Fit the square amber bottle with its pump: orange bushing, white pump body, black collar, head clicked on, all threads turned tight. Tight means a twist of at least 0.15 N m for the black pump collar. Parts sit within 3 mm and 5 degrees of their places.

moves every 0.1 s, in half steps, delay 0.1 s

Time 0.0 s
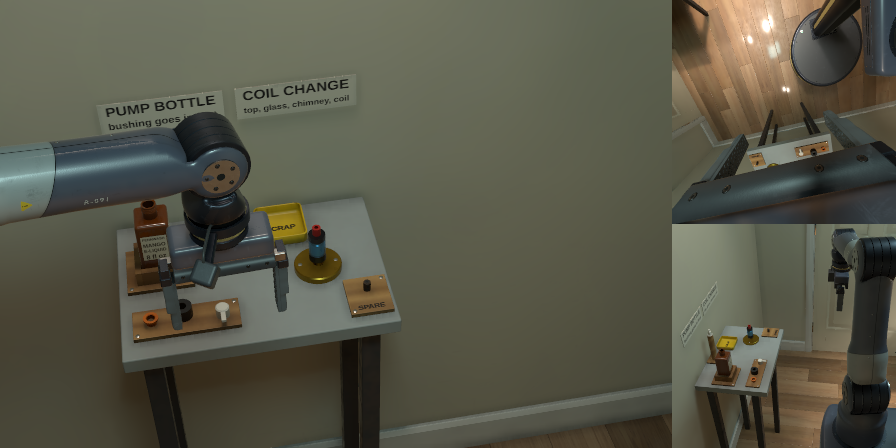C543 R466727461500600500402500478110e390649430

hold
B501496495
B502484483
B504469468
B505457455
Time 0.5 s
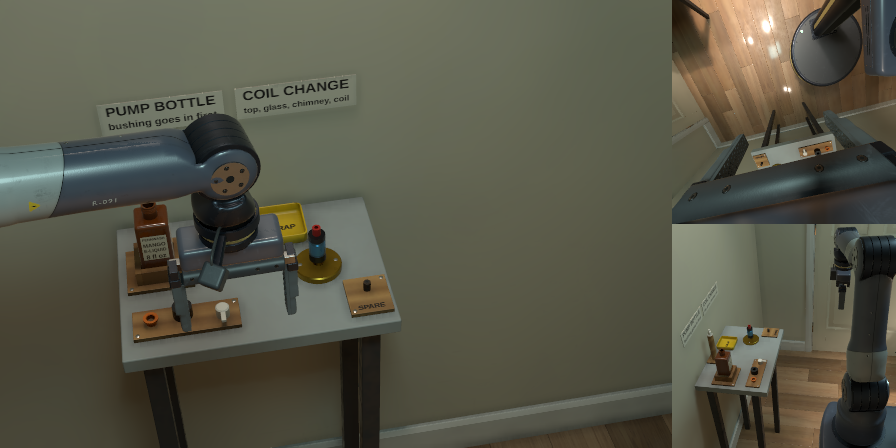C543 R471726459501600500402501482110e393649430

B506448445
B506444441
B506444441
B506451447
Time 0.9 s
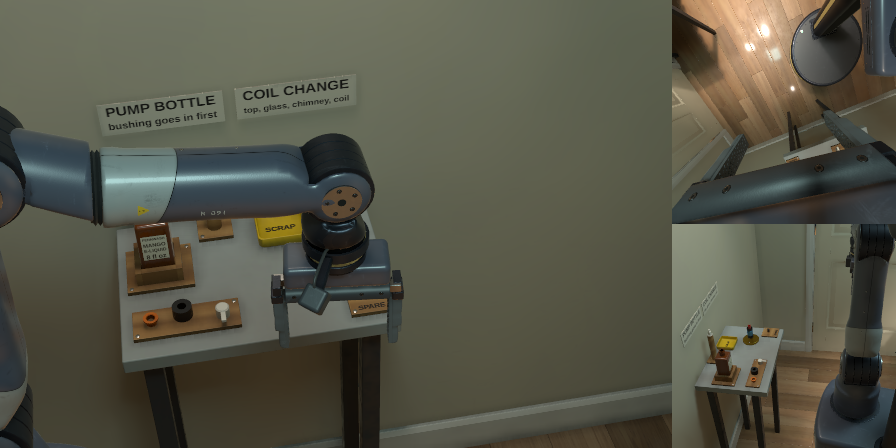C543 R498727451500600500400500496110e417649434

B505461457
R496498500 B503474472
B501488487
hold
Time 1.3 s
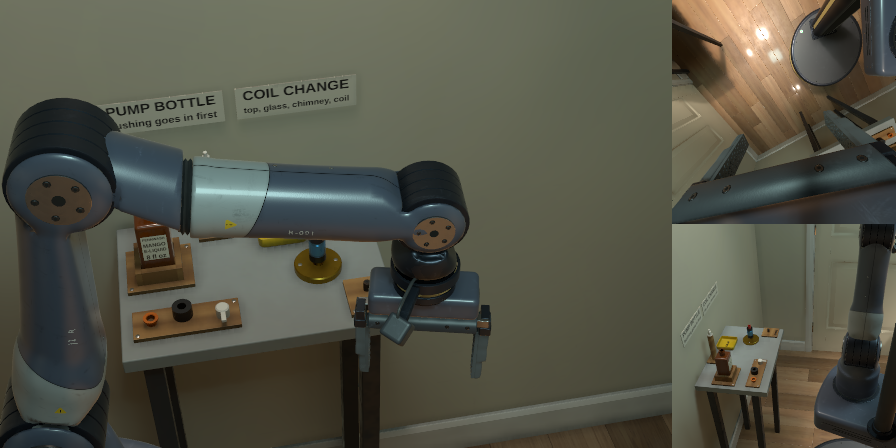C543 R520727440500600500400500510110e437649434

hold
hold
hold
hold
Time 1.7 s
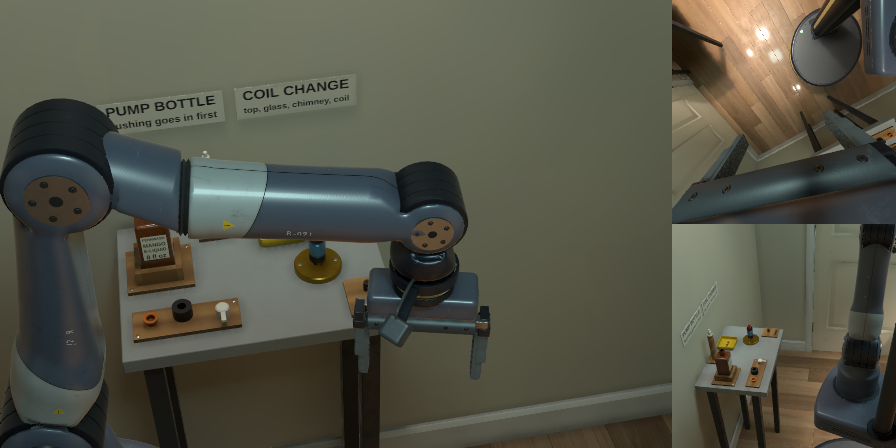C543 R520727439500600500400500510110e438649434

hold
E501500
E515499
E543497
E577494
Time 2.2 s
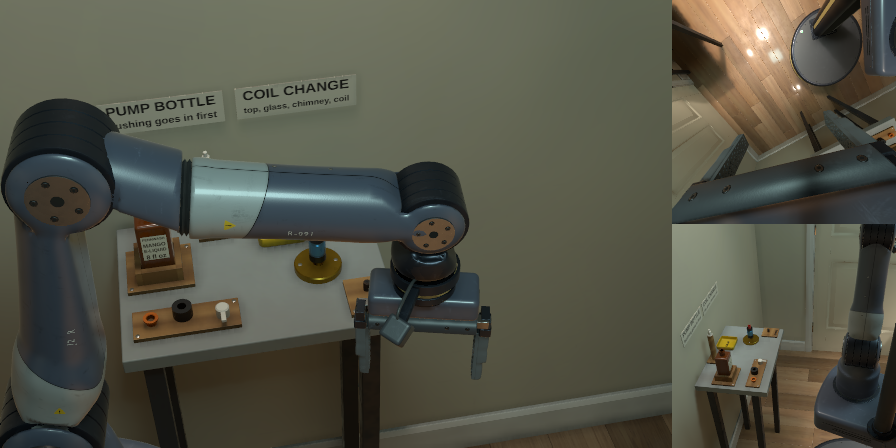C543 R520727439500600500400500510110e438649434

E606491
E624490
E627489
E615490
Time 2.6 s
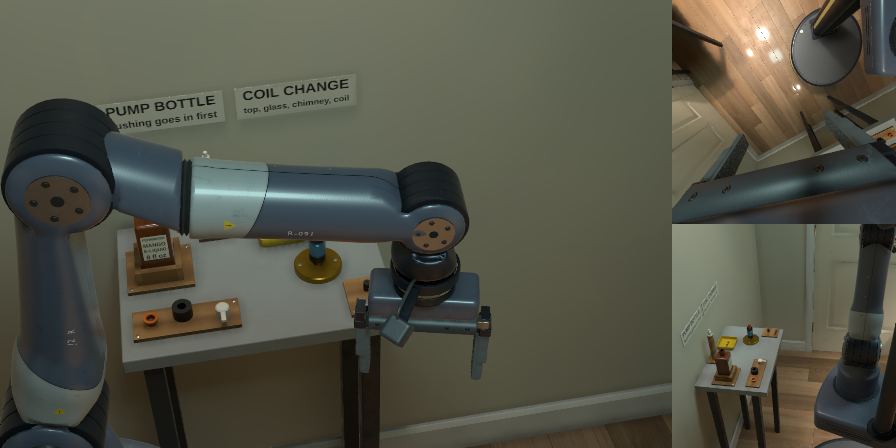C543 R520727439500600500400500510110e438649434

E588493
E553496
hold
hold
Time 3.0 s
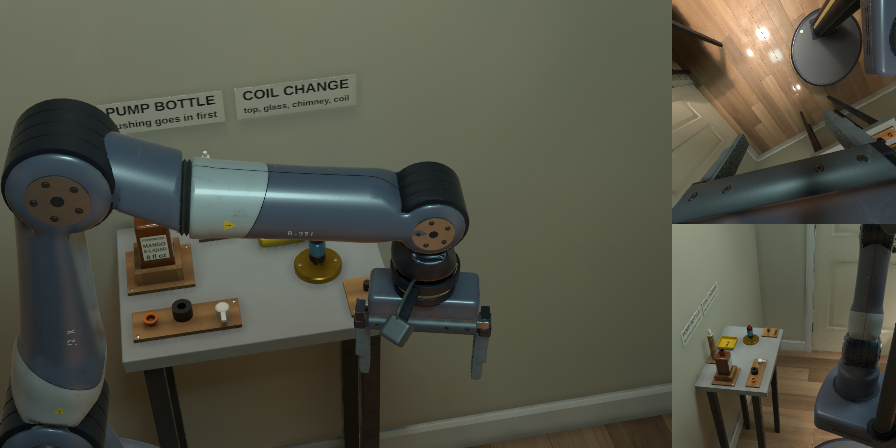C543 R520727439500600500400500510110e438649434

hold
hold
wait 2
R495502512500500500460
R489508526500498500460
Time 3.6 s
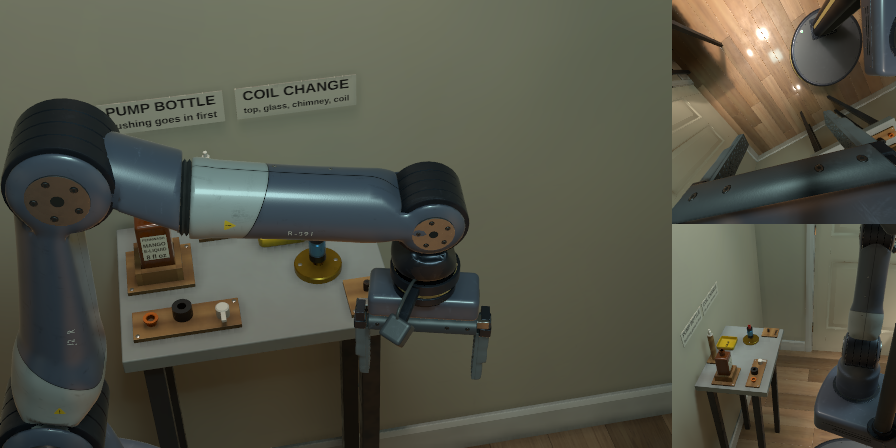C543 R520727439500600500401500510110e438649434

R481514549500496500460
R472520569500496500460
R466524583500496500460
R462528590500496500460
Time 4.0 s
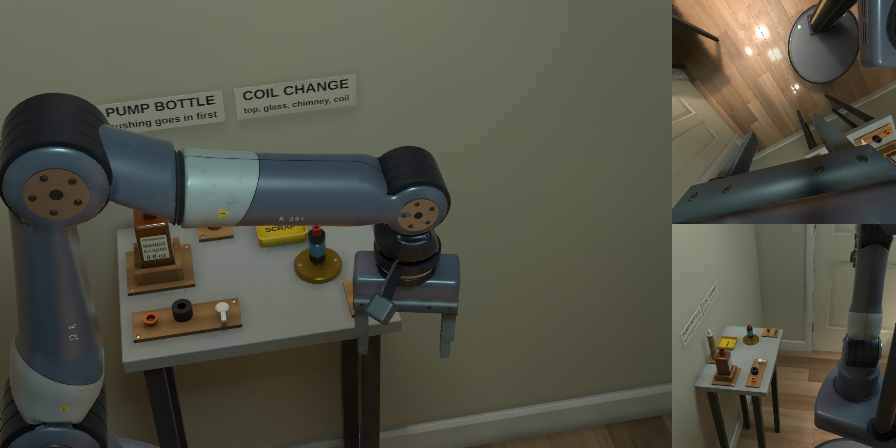C543 R515731452500600499400500507076e436649435

R458530591500494500464
R455528588502494499500
R451528587502496499500
R449528584501496502500
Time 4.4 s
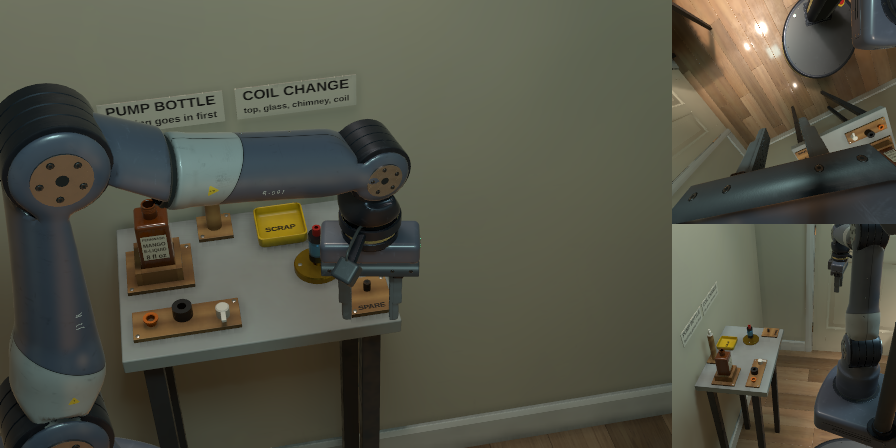C543 R506737472501600499400501503040e434648439

R444530581501494502500
R440530580502494499500
R436528575502496499500
R434528574501496502500
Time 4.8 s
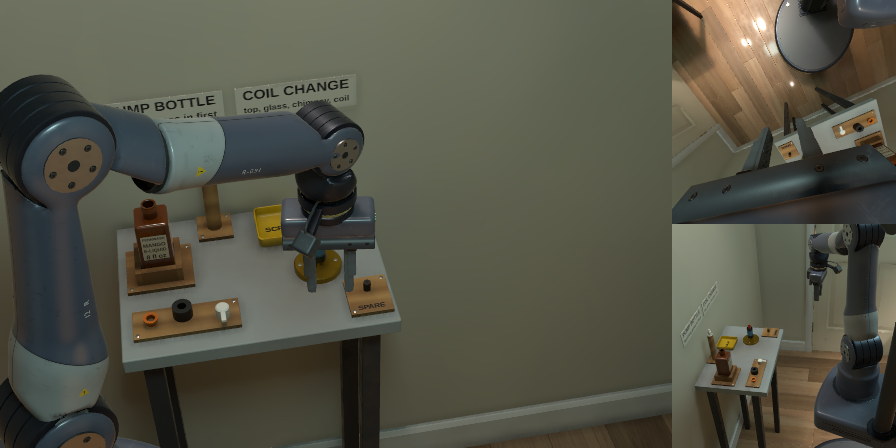C543 R493744490501600499400501500035e433649443

R432530572501494502500
R430530566502494501500
R425530564502496499500
R424528562500496500500
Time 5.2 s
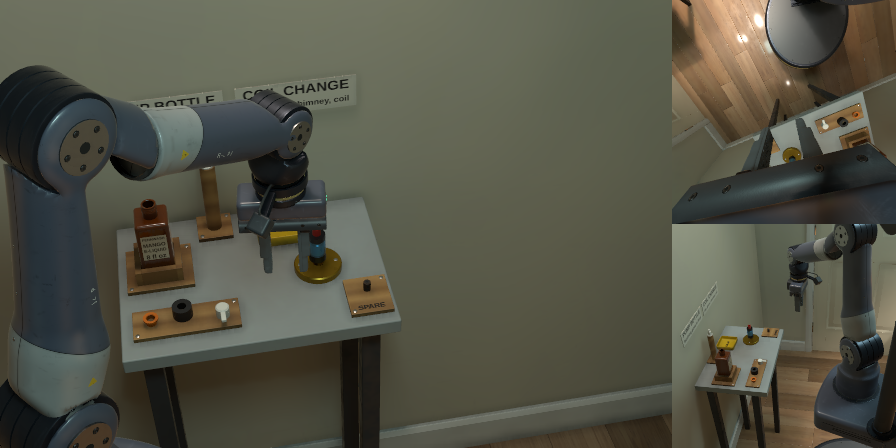C543 R480750504500600499400500496035e432649448

R421528558501494502500
R419530557502494501500
R417530551502496501500
R414530548501494502500
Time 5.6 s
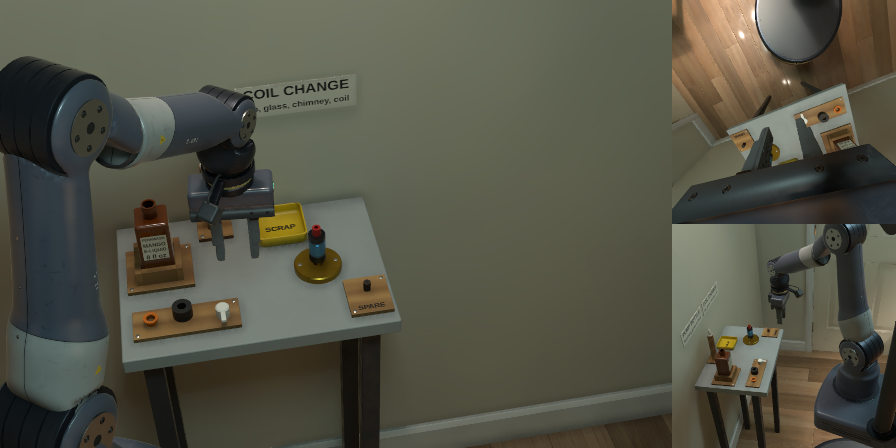C543 R460757519501600500400501492035e430650455

R413528544500494500500
R410528541500496500500
R411530537501496502500
R413534532502494501500
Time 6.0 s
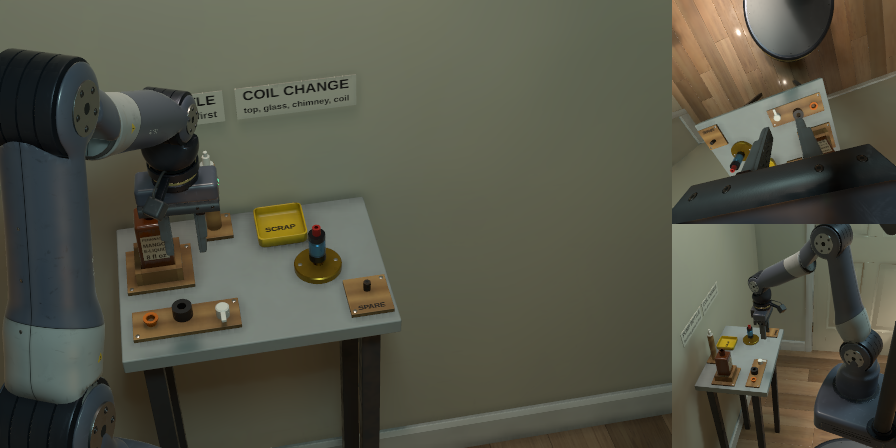C543 R440764529501600499401501488035e426653463

R421550527502494501500
R433568522501494502500
R458578512501494502500
R477576507
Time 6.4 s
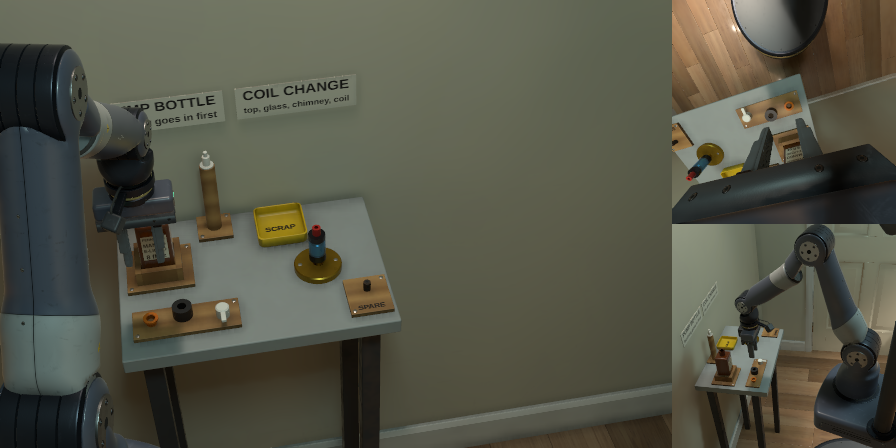C543 R424776534500600500401500483035e421657473

R490558503500496500500
R498536501
R499516498
hold
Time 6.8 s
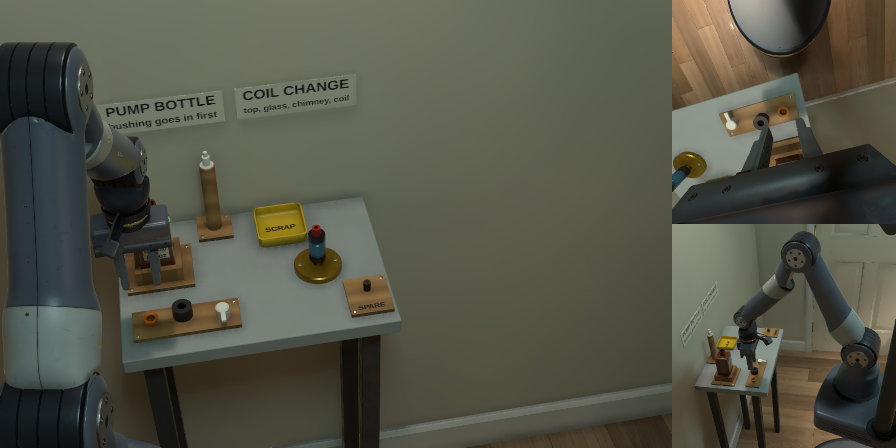C543 R422787535501600499402500481035e420662483

hold
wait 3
R503498497
hold
hold
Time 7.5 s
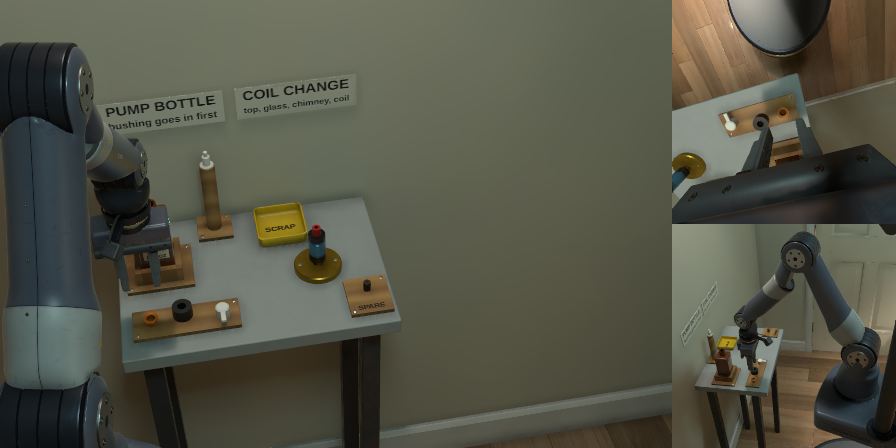C543 R422788535500600500402500481035e420662483

hold
R500506500
R500516500
R502532501
R502544501500502500500
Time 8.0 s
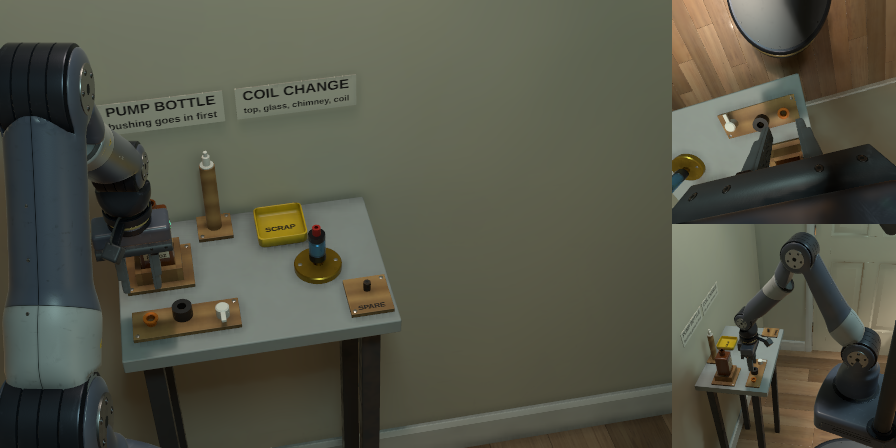C543 R422790535500600500402500481035e420663484

R502550501
R502548501
R502536501
R502520501502502501500
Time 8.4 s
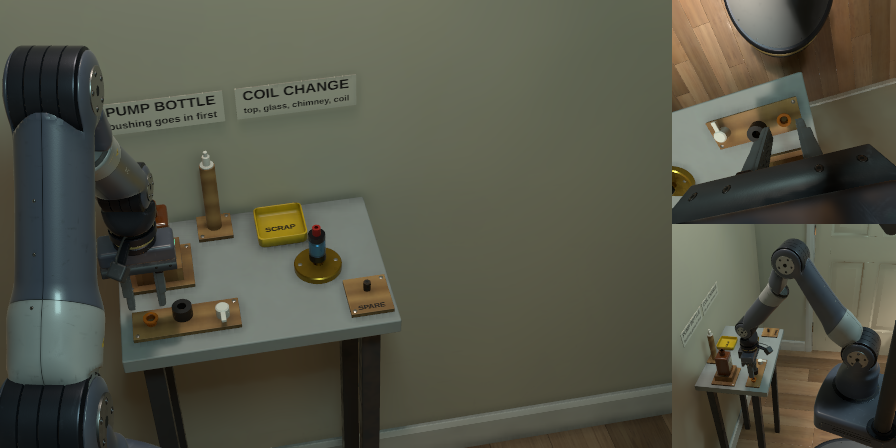C543 R422800536500600499402500482035e420669492

R502508499
R501502498500500500500
hold
hold
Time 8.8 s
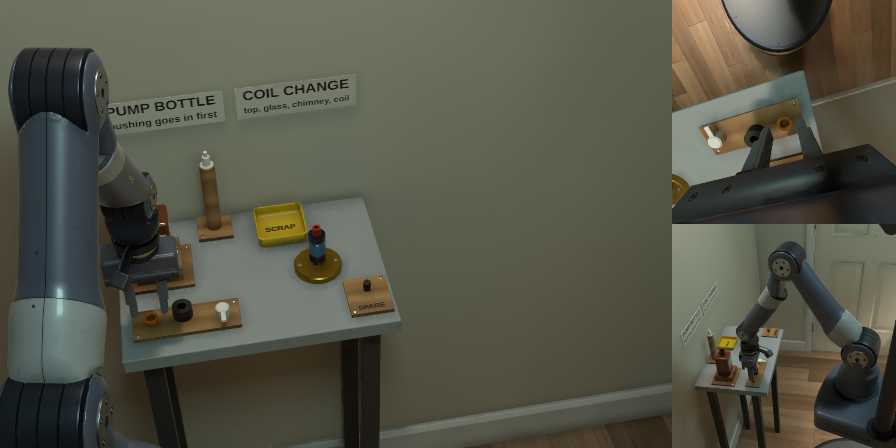C543 R423803536500600500401500483035e421671494

R499510498
R499520498
R500522500
R500520500
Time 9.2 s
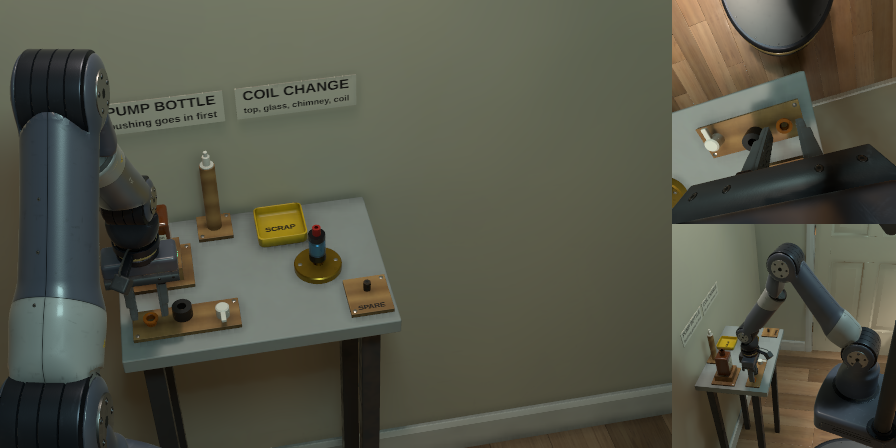C543 R422806536500600500402500483035e421673496

R499512498
hold
hold
R501498498500500500492
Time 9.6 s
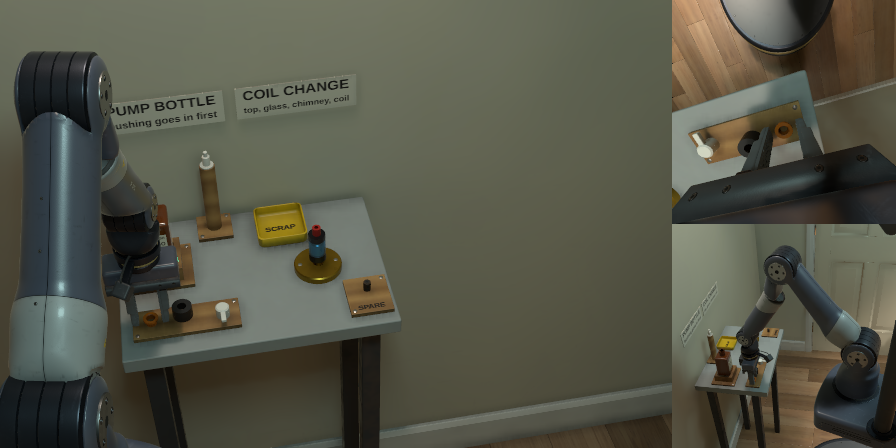C543 R422808536500600500402500483035e421675498

hold
hold
R500500500500500500492
hold
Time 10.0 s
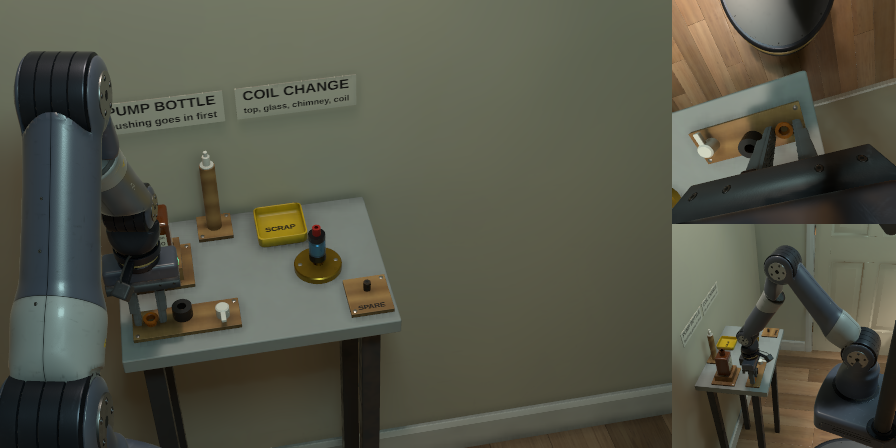C543 R422808536500600500402500483024e421674497

R499500498500500500492
hold
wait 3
R501488498
R501472498
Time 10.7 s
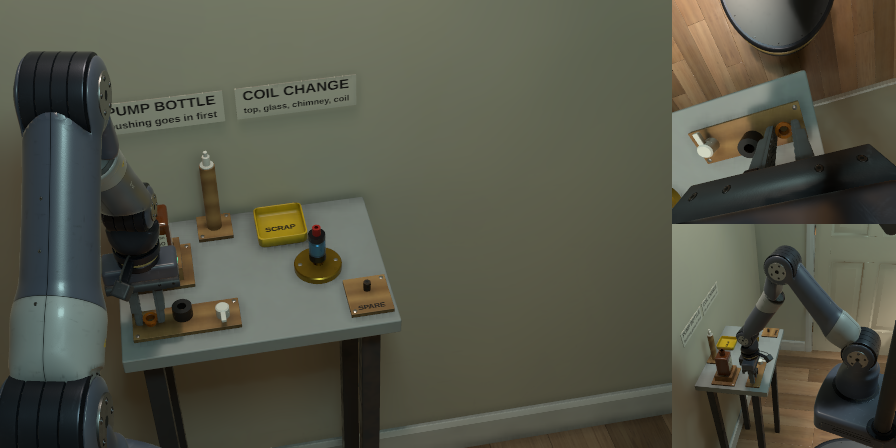C543 R422808536500600500402500483023e421674498

R502446499
R500424500
R500408500
R499402498
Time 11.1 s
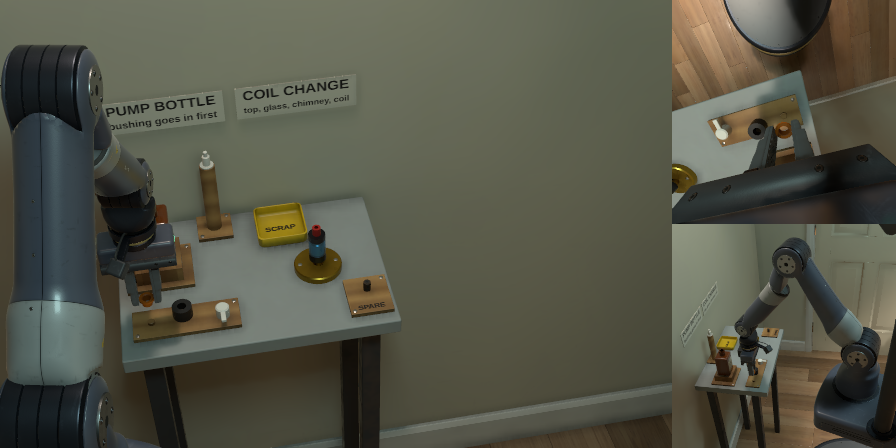C543 R422795536500600500402500483023e420668490

R501400502
R501402510
R501408533
R499422554
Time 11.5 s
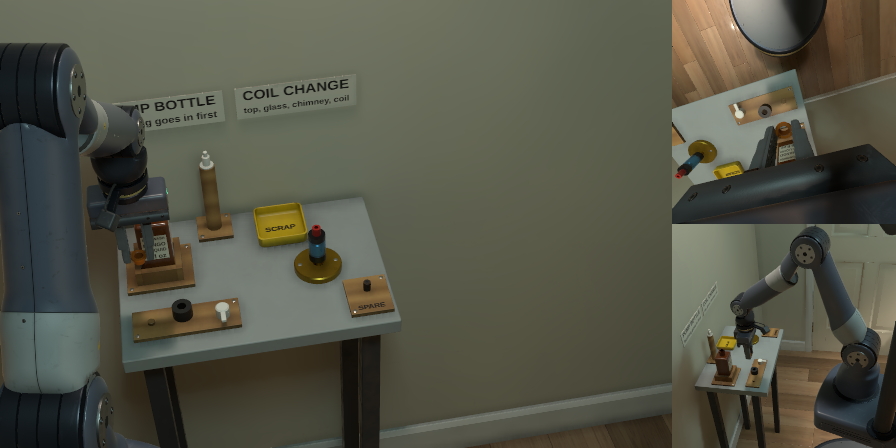C543 R422776537500600500402500483023e420658476

R498448578
R497472590
R497490590
R499498582
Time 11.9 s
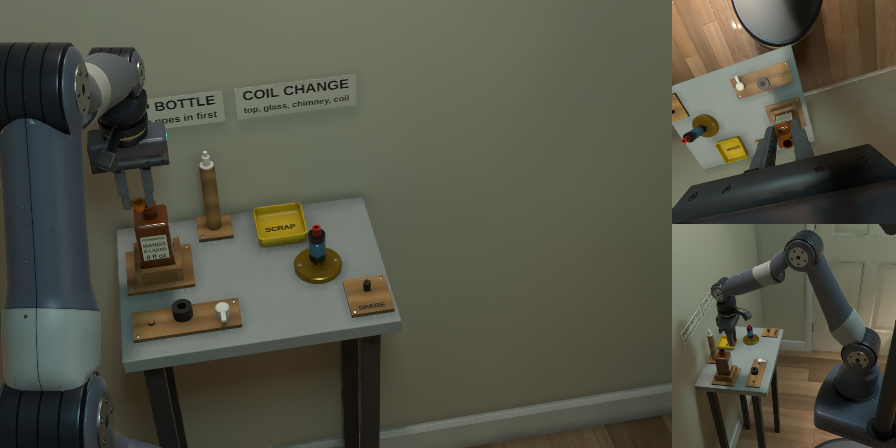C543 R422763556500600499402500483023e420661481

R500500558
R500500535
hold
R501500502
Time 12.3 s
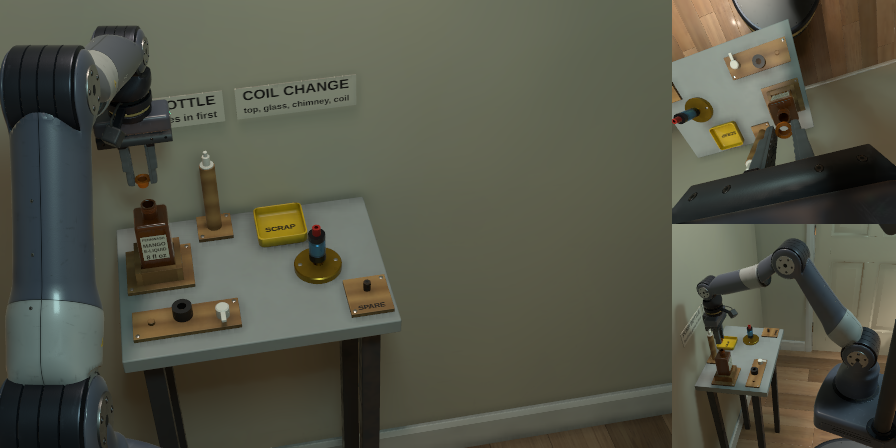C543 R421763567500600499402500483023e419668491

R501498498
hold
R501500498
R501510498
R502524499
R504536499
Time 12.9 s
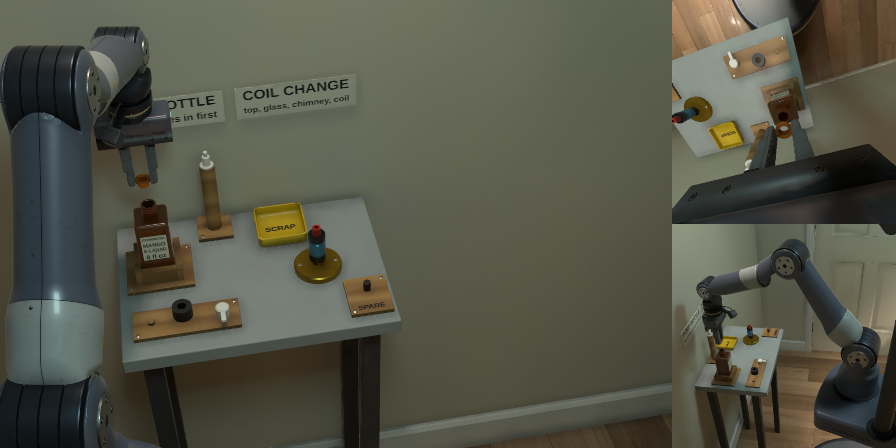C543 R421764567500600500401500483023e419669491

R504544499
R501536498
R501524498
R501516498
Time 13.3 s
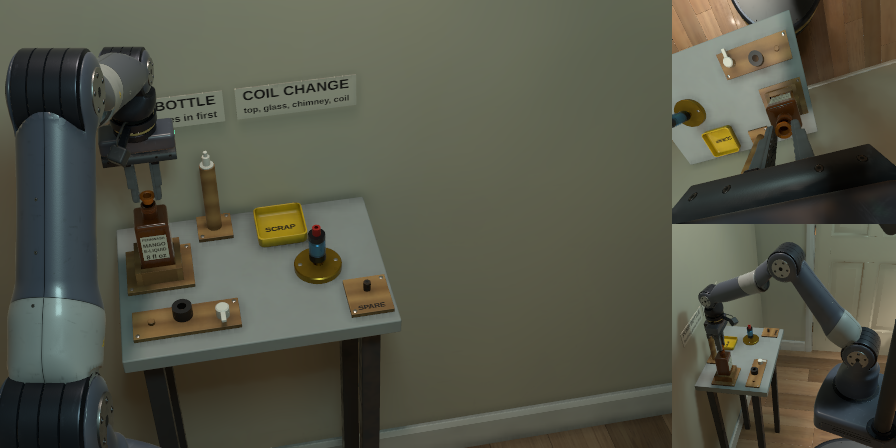C543 R422773568500600499401500483023e420671495

R501514498
R501512498
hold
R501510498500500500500
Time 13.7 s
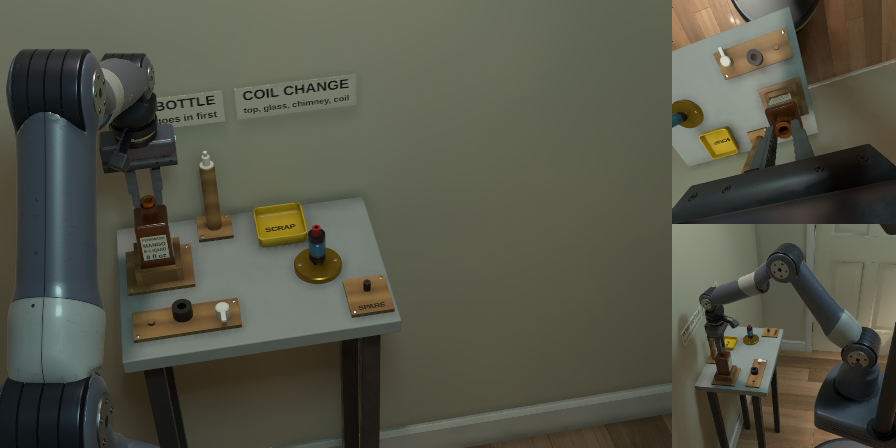C543 R422775568500600500402500483023e420672495

hold
R501508498
R501504498
R501500498500500500510
R501498498500500500506
hold
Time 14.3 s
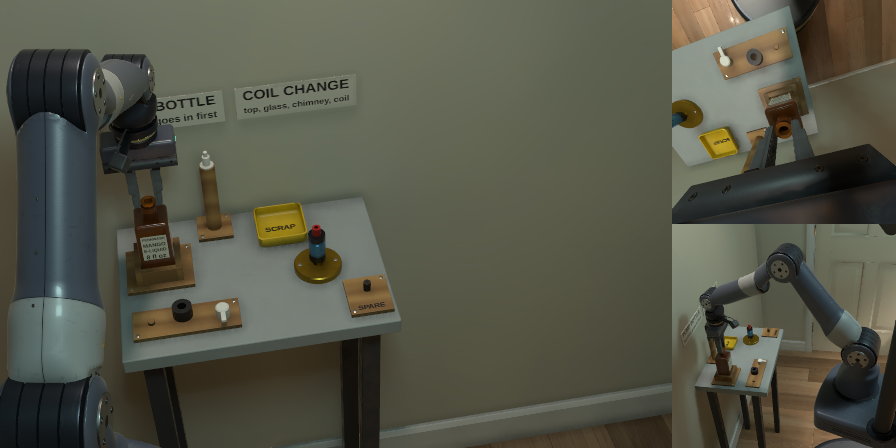C543 R422775568500600500402500483023e420672495

hold
R499496498
R499490498
R499486498
R501488498
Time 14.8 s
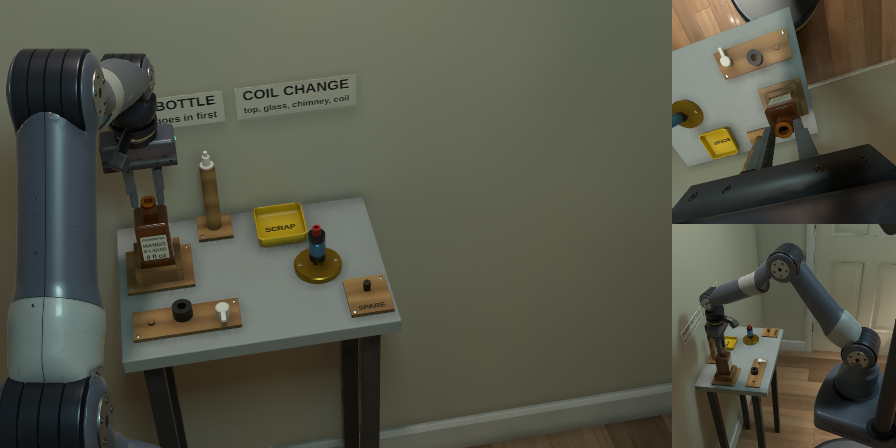C543 R422774567500600500402500483029e420672495

hold
hold
R499498498500500500492
hold
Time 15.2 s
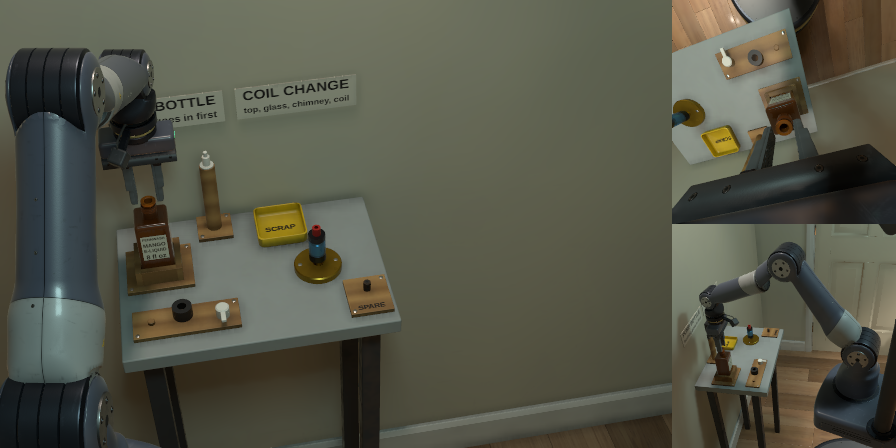C543 R422773567500600500401500483029e420671494

hold
R502500499500500500492
hold
R501498498
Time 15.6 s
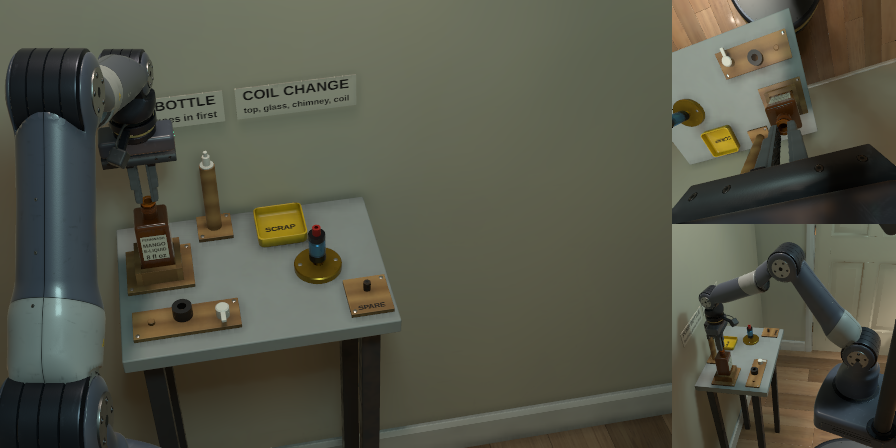C543 R422773568500600500402500483013e420671494

R501498498
R501504498
R501510498
R501514498
R501518498
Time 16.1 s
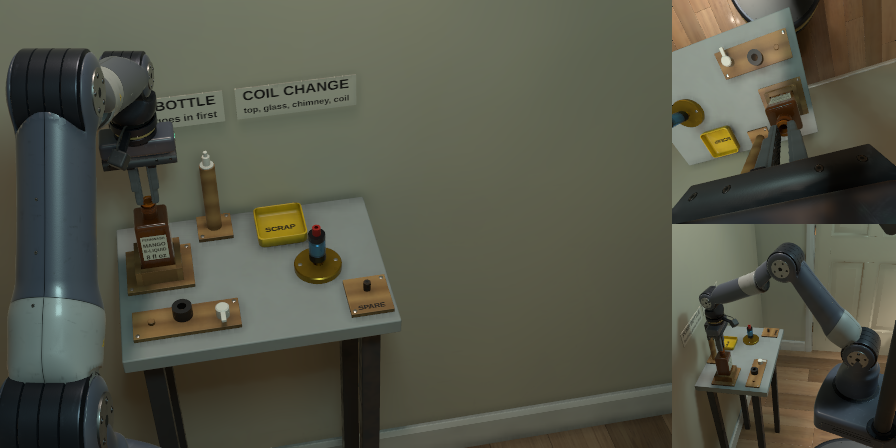C543 R422774568500600500402500483013e420672495

R501526498
R501534498
R501538498
R501538498
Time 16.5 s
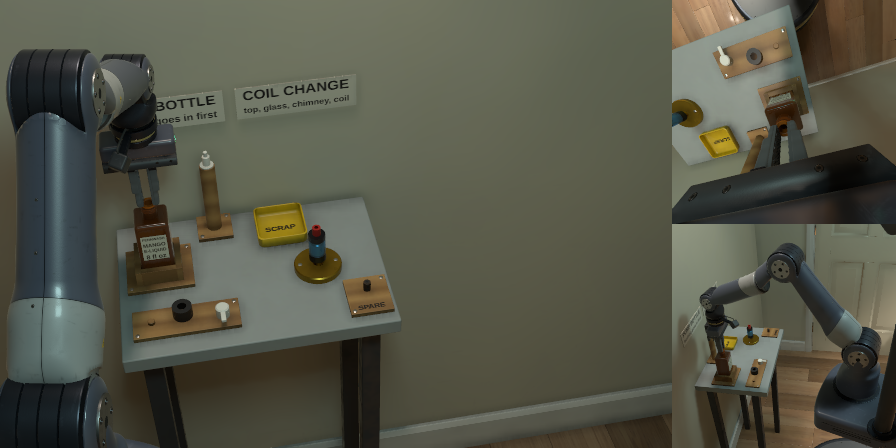C543 R422775568500600501402500483013e420672495

hold
hold
R501526498
R501512498498500501523
R501484498502500501500
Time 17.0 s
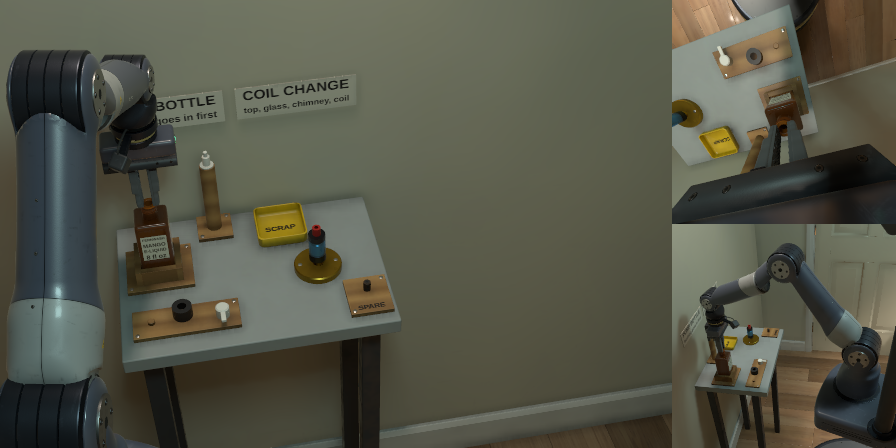C543 R422775568500600501402500483013e420672495

R506456505509500502500
R524446524518500503500
R545462545524500503500
R560484562526500505500
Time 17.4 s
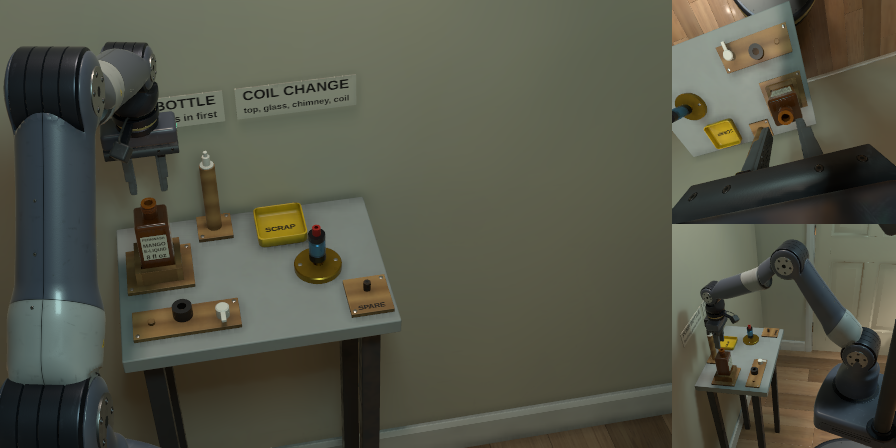C543 R424768570499600507402500483036e421669491

R566494568526500505500
R564498562524500503500
R556496555522500504500
R540496538516500504500
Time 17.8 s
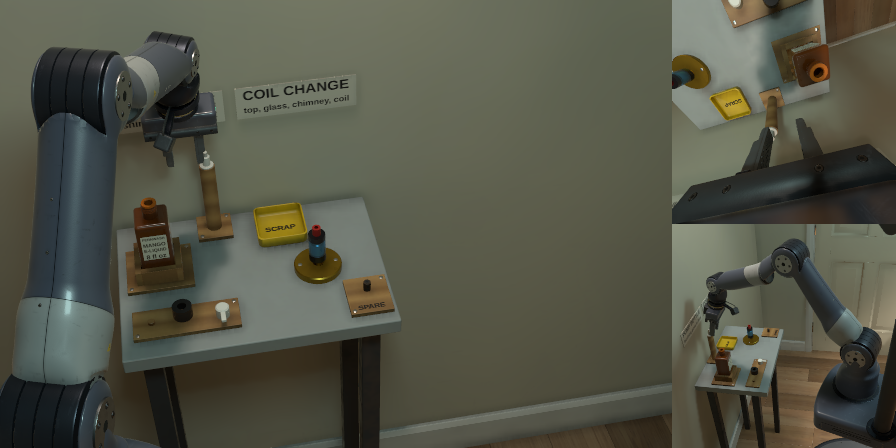C543 R438766584496597526402500483036e428672494

R525498522511500501500
R511498509
hold
R499498498
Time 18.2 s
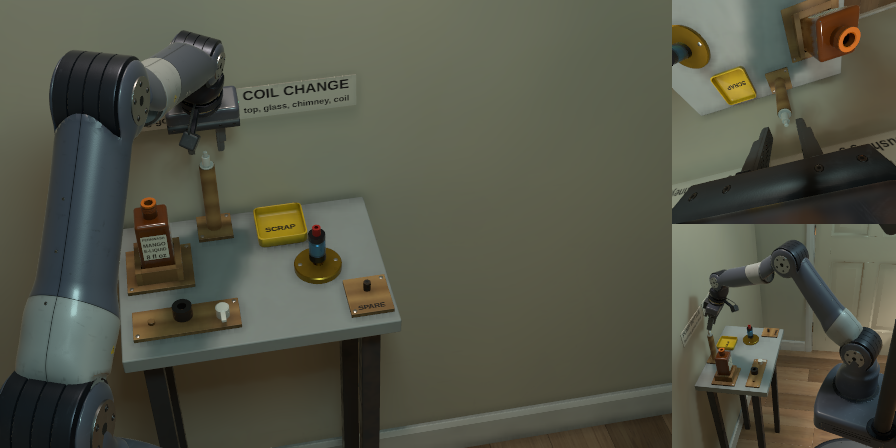C543 R444766590494594534402500482036e431674496

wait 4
R499498496
hold
hold
hold
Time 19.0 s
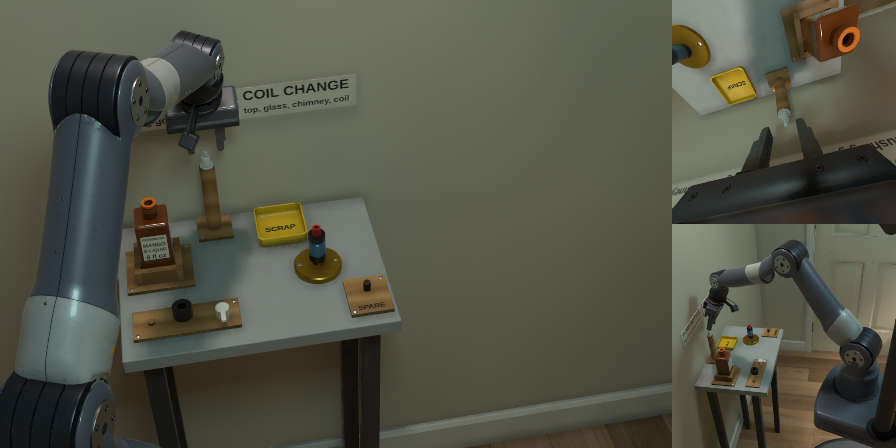C543 R443765590494594534402500483036e431674496

R499508502
R497520505
R496530509
R495536512
R496532509
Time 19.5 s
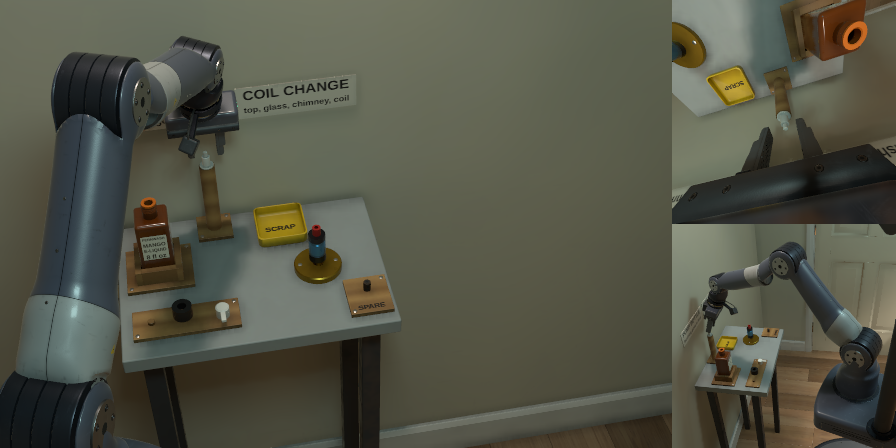C543 R443769592494594534402500483036e431676498

R497522505
R499510502
hold
hold
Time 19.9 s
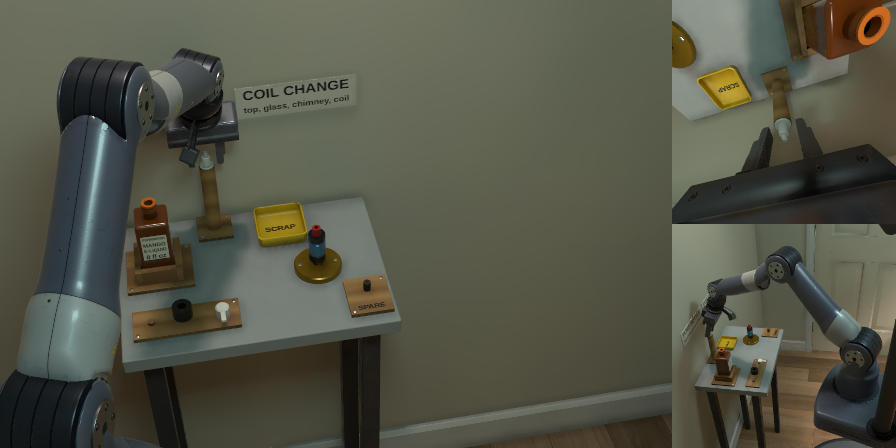C543 R442775594494594534402500483036e431679501

R501498498500500500464
hold
hold
hold
